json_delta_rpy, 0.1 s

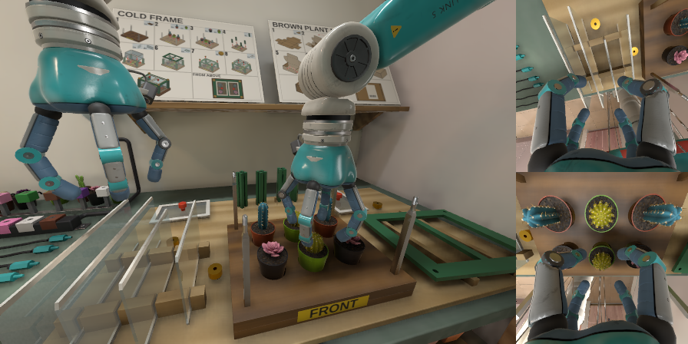R 373 -161 952, 0 0 -100, -73 -68 0, 60, tips 0 -37 123, 37 0 123, 0 37 123, -37 0 123. L 392 98 1040, 0 0 -100, 48 -88 0, 61, tips 0 38 123, 37 0 123, 0 -37 123, -37 0 123. Base. Camera 168 -21 1108, 93 -22 -29, -23 -97 0

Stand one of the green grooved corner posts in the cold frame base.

{"right": {"position": {"x": 0.9, "y": -0.1, "z": -0.2}, "rotation": {"roll": 0.0, "pitch": 0.1, "yaw": -0.5}, "grip": 0.44, "thumb": {"thumb_x": 0.0, "thumb_y": 3.4, "thumb_z": 0.1}, "index": {"index_x": -3.5, "index_y": 0.0, "index_z": 0.1}, "middle": {"middle_x": 0.0, "middle_y": -4.1, "middle_z": 0.1}, "ring": {"ring_x": 4.1, "ring_y": 0.0, "ring_z": 0.1}}}
